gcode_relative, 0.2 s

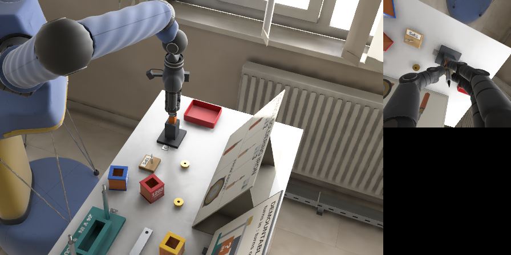R 556 -307 140, 0 0 -100, 15 99 -1, 5, tips 0 -16 175, 15 7 176, -15 17 177. Camera 409 -1487 1182, 13 71 -69, 99 -13 5

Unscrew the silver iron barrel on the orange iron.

G91 G1 X2.0 Y-0.3 Z0.0 A0.1 B0.1 C20.6 S0.0
